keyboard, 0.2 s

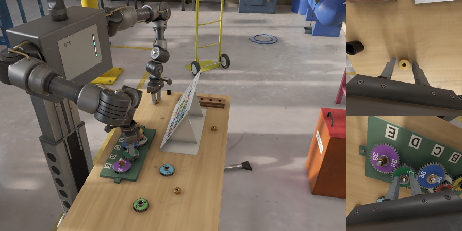R -212 923 1078, 0 100 0, -35 0 93, 27. L -122 974 1585, 0 100 0, -48 0 -88, 45. Base. Camera 988, -1 56 83, 100 2 0

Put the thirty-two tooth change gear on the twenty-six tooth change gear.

R> f1 z12 L> x40
